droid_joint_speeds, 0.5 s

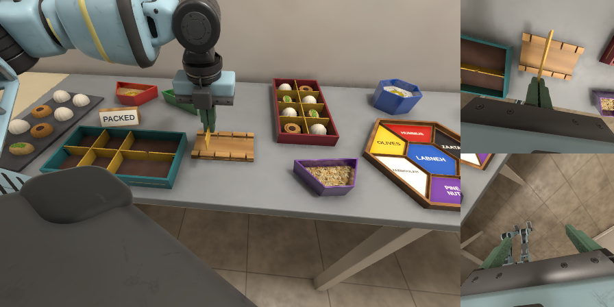R joints 157 65 -90 110 -62 115 -129, 396 -345 275, 0 0 -100, 0 -100 0, 110. L joints -38 120 76 115 101 -90 84, 462 296 100, 1 0 -100, 51 -86 1, 2. Torso joints 365. Base. Camera 193 46 406, 55 39 -74, 58 -81 0

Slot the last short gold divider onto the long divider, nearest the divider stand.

[0.00, 0.00, 0.00, 0.00, 0.00, 0.00, 0.00, 0.00, 0.17, -0.70, -0.02, 0.45, -0.01, -0.23, -0.22, 1.00, 0.000, 0.000, 0.000, 0.000]
